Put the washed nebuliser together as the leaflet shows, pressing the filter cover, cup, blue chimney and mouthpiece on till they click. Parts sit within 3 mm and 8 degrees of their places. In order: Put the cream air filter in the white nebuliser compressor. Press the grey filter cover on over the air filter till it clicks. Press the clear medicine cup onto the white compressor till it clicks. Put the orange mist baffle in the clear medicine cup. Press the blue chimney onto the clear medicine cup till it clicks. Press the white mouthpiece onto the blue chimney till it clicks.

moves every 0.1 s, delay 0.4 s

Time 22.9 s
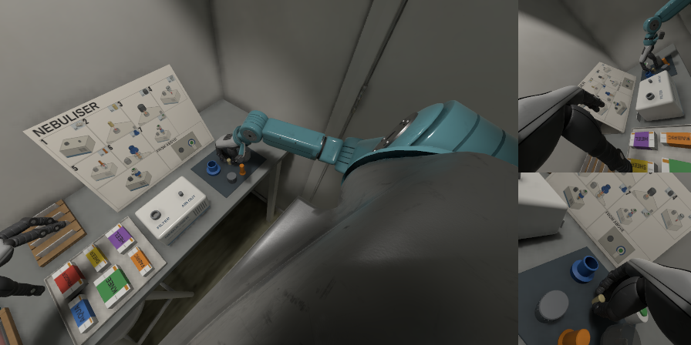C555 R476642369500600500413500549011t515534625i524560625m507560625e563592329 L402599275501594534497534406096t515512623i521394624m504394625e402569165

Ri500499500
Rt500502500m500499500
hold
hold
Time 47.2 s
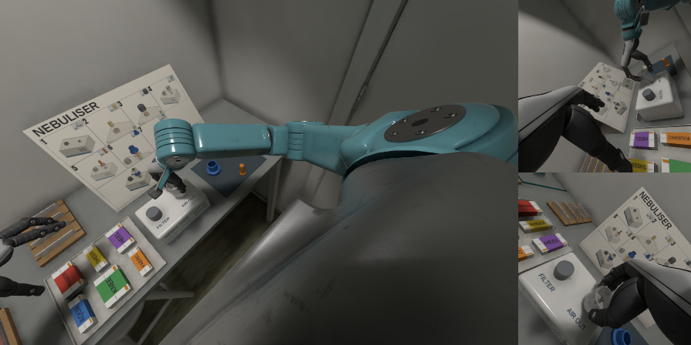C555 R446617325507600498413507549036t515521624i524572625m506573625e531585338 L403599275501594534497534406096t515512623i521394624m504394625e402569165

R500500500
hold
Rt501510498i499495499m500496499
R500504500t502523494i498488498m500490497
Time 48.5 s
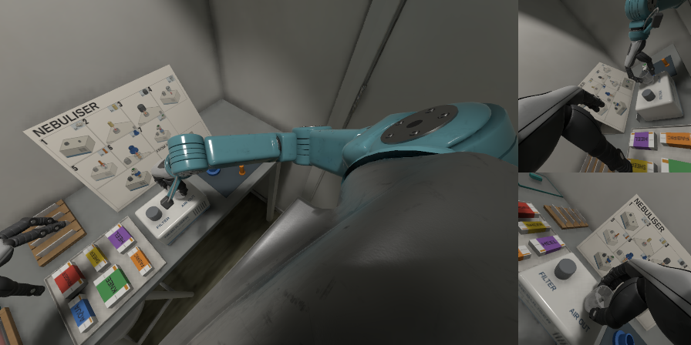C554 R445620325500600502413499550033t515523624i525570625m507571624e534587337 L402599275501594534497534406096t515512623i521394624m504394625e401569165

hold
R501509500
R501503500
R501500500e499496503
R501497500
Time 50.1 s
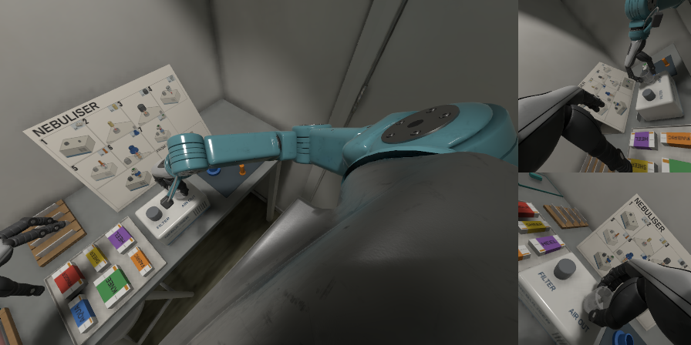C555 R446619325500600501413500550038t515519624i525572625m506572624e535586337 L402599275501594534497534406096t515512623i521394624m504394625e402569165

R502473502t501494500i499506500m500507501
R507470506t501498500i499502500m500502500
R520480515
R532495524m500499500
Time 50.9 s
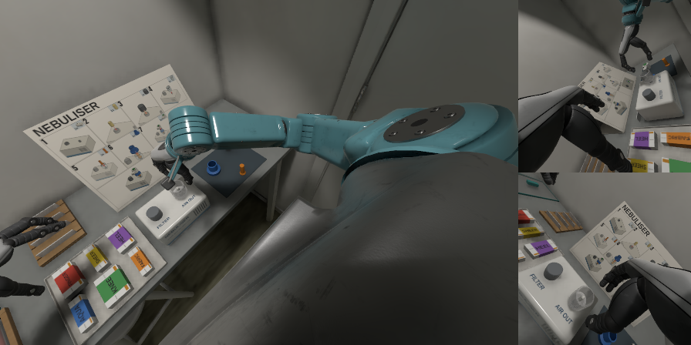C555 R454608331501600501413500550056t515511624i524581625m506582625e541581342 L403599275501594534497534406096t515512623i521394624m504394625e402569165

R535523526e544479500
R534522526
R532521525
R530520523
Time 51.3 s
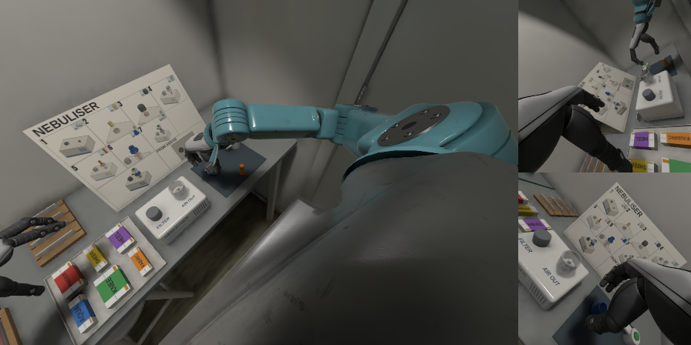C555 R469616343501600500413500549056t515511624i524581625m506582625e562576343 L403599275501594534497534406096t515512623i521394624m504394625e402569165

R525517520499500501500
R519513515
R511507508500500500500
R504502503
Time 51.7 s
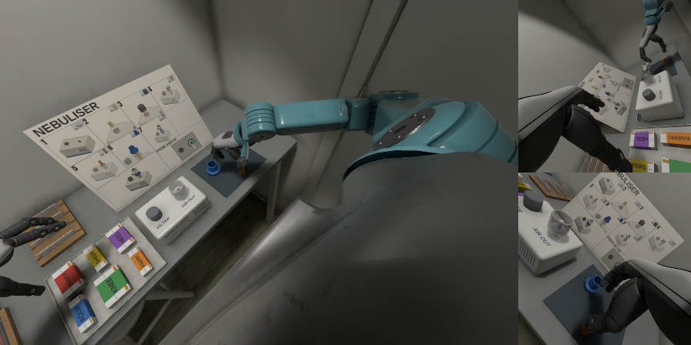C555 R483625354501600500413500550056t515511624i524581625m506582625e577567343 L402599275501594534497534406096t515512623i521394624m504394625e402569165

hold
hold
R499510499t500506500i500494500m500495500
R499520499t500512500i500489500m500489500
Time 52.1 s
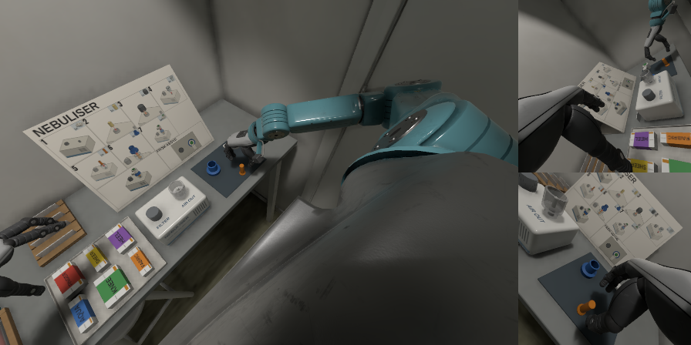C555 R488628358500600500413500549056t515511624i524581625m506582625e581563342 L402600275501594534497534406096t515512623i521394624m504394625e402569165

R500521500t500512500i500488500m500488500
R500516500t500505500i500499500m500498500
R500509500t501516497i499493499m500494498
Rt500501500i500498500m501498500
Ri500499500m500499500
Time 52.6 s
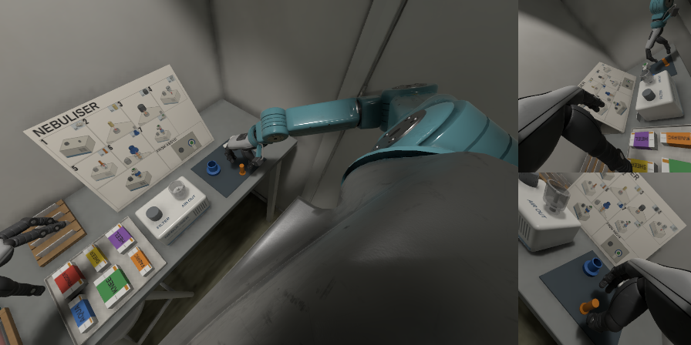C555 R488634358500600500413500549041t515518624i524574625m506575625e580566341 L402599275501594534497534406096t515512623i521394624m504394625e402569165

Rt500509498i500494499m500494499
Rt499500501i500499501m500498501
Rt500505501i500493501m500493501
Rt500498502i500496501m500500501
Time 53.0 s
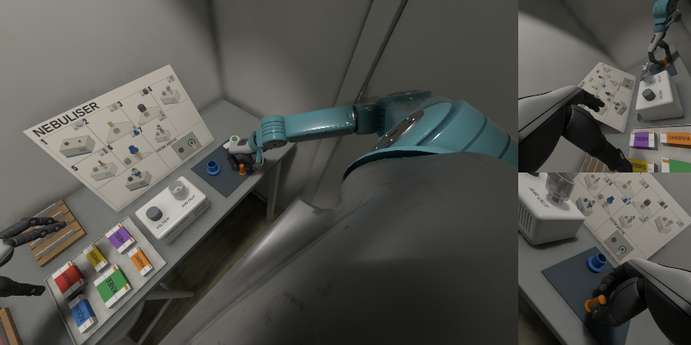C555 R488637358500600500413500549026t516528623i523568625m506569625e579568341 L402599275501594534497534406096t515512623i521394624m504394625e402569165

Rt500502499i500498499m500498499
Rt500501500i500497500m500497500
Rt500504500i500496500m500495500
Rt500502500
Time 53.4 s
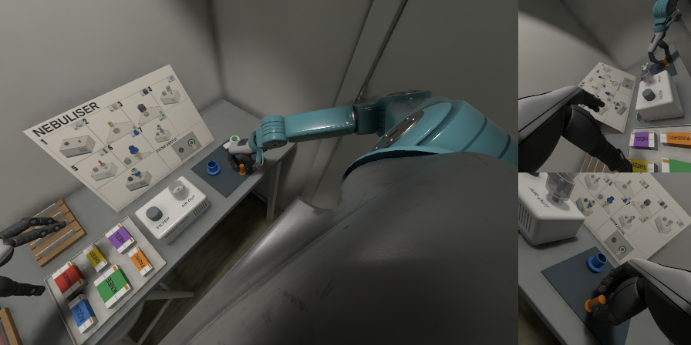C555 R488637358500600500413500549020t515530624i524565626m506565626e579568341 L402599275501594534497534406096t515512623i521394624m504394625e402569165

Rt500504500m500497500
Rt500502499i500498499
Rt500503499i500498499m500499499
Rt500503499i500497499m500498499
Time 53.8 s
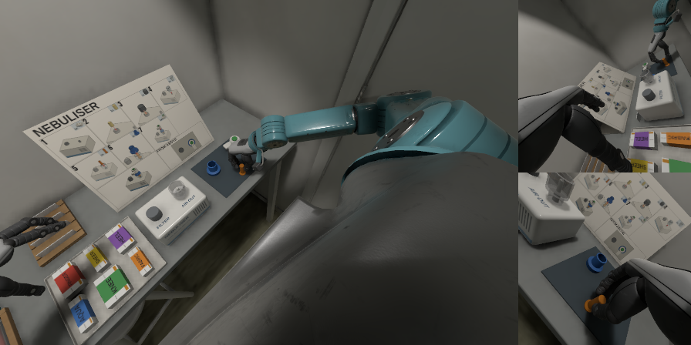C555 R488637358500600500413500549014t515532624i524560626m506561625e579568341 L402599275501594534497534406096t515512623i521394624m504394625e402569165

hold
R500501500
hold
Ri500499500
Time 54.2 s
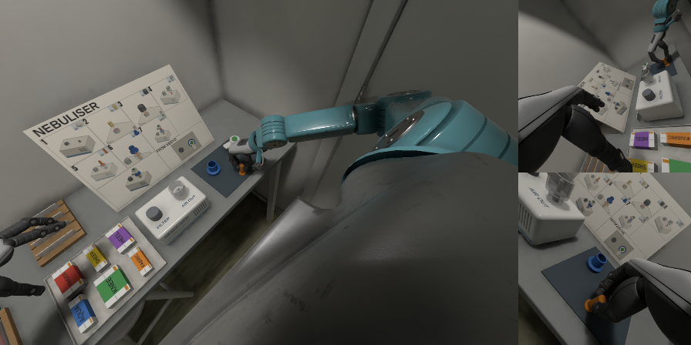C555 R488637358500600500413500549011t516533624i524558625m506560625e579568341 L402599275501594534497534406096t515512623i521394624m504394625e402569165

hold
hold
R499488500
R497476498
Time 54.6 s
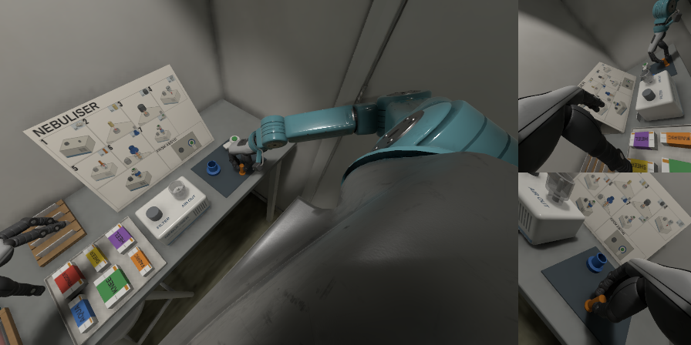C555 R488637358500600500413500549010t515533624i524558625m506559625e579568341 L402599275501594534497534406096t515512623i521394624m504394625e402569165

R491467493
R484463488
R477463483
R472466479
R470467477
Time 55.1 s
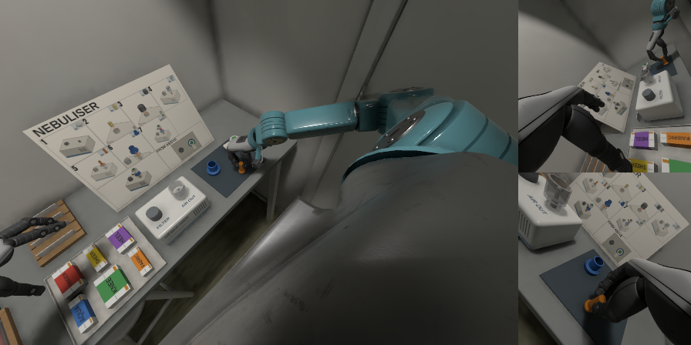C555 R487630357500600500413500549010t515533624i524558625m506559625e579565342 L402599275501594534497534406096t515512623i521394624m504394625e402569165

R470468477
R469470476
R467472475e453511506
R464479473e448510503
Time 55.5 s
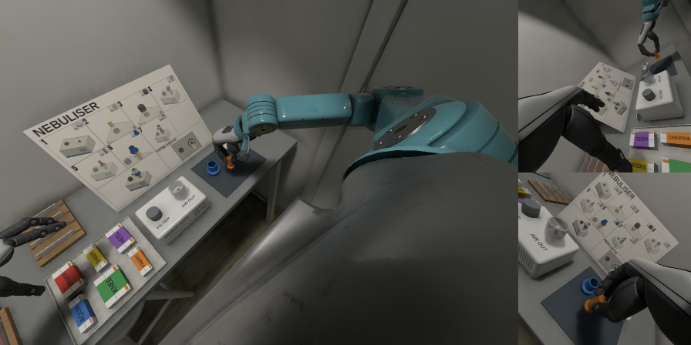C555 R477615349500600500413500549010t516533624i524558625m506559625e569569345 L402600275501594534497534406096t515512623i521394624m504394625e402569165

R463486472
R464493472
R466499474
R475507481
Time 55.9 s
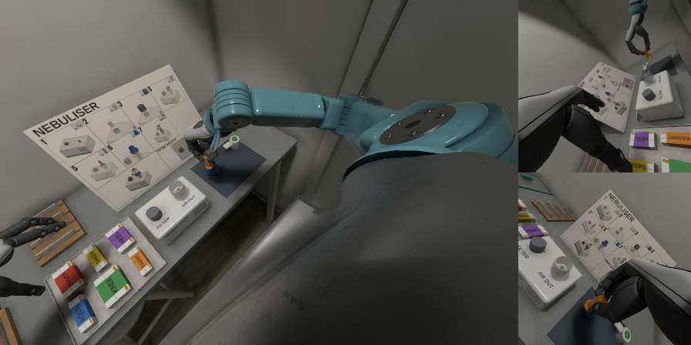C555 R463602339500600500413500549010t515533624i524558625m506559625e549574346 L403599275501594534497534406096t515512623i521394624m504394625e402569165

R485513489501500501500
R494511495
hold
hold
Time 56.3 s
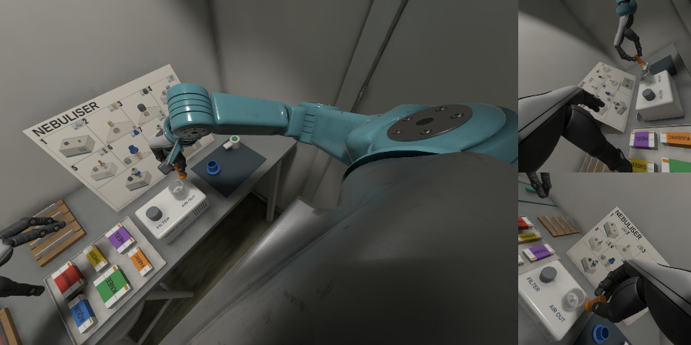C555 R448600327500600500413500549010t516533624i524558625m506559625e531579343 L403599275501594534497534406096t515512623i521394624m504394625e402569165

hold
R500504499
R500508498
R500509499
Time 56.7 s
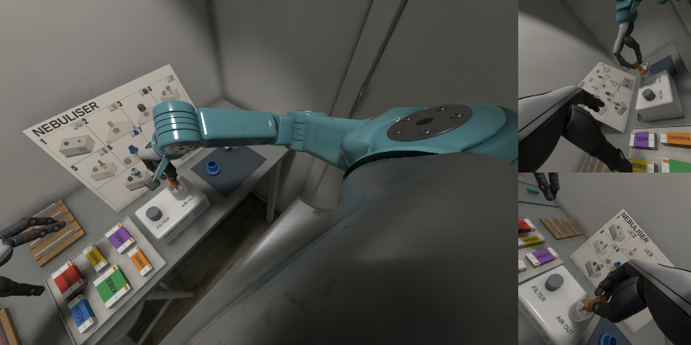C555 R446603325500600501413499550010t516533624i524558625m506559625e530580341 L403599275501594534497534406096t515512623i521394624m504394625e402569165

R500509500
R500509500
R500509500
R501509500
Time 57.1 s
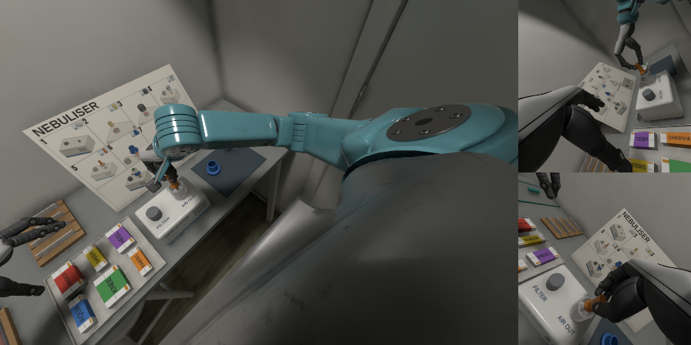C555 R446605325499600501413499549010t516533624i524558625m506559625e531581341 L403599275501594534497534406096t515512623i521394624m504394625e402569165

R501509500
R500509500
R500509500
R500506500
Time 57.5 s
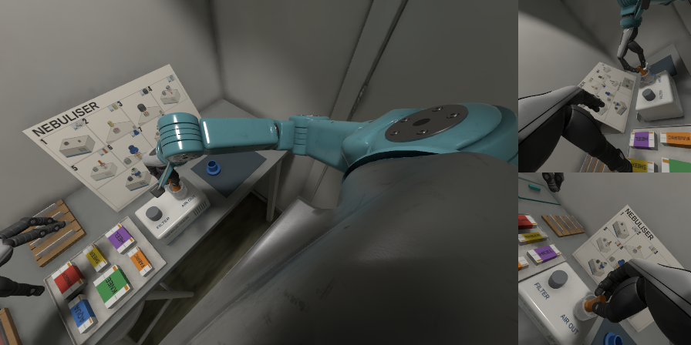C555 R446609325499600501413499549010t516533624i524558625m506559625e533583340 L403599275501594534497534406096t515512623i521394624m504394625e402569165

hold
hold
Rt501501500m500499500
Rt501500500i500501500m500499500
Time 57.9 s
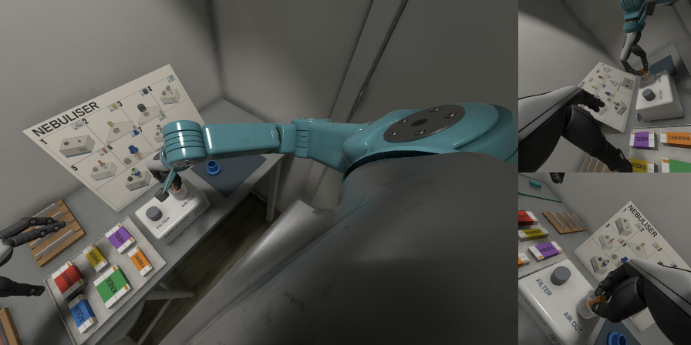C555 R446613325499600501413499549010t515534624i524558625m506559625e534584339 L403599275501594534497534406096t515512623i521394624m504394625e402569165

Rt500499500m500501500
Rt500498500i500502500m500502500
Rt500497500i500503500m500503500
R500500500t500496500i500504500m500503500
Rt500488501i501514500m500511500
Rt500479501i501521500m500518500
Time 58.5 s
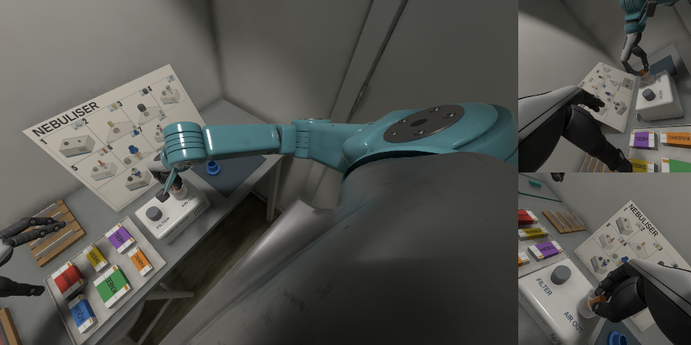C555 R446613325499600501413499549011t516534624i524558625m506560625e534584339 L403599275501594534497534406096t515512623i521394624m504394625e402569165

Rt500476501i500522500m500519500
Rt500487500i499509500m500509500
Rt500499500i499500500m500501500
Rt500505500m500497500
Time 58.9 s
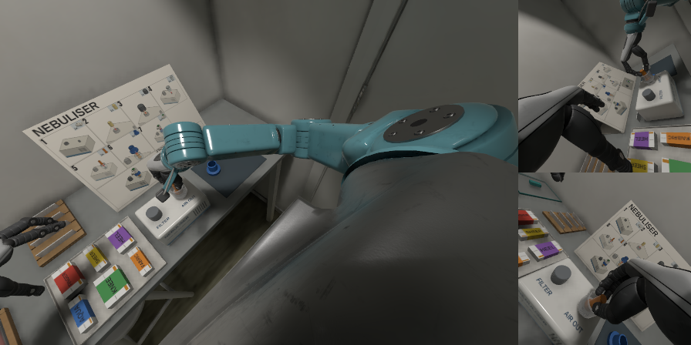C555 R446613325499600501413499549022t515529624i524566625m506567625e534584339 L403599275501594534497534406096t515512623i521394624m504394625e402569165

Ri500497500
hold
hold
hold
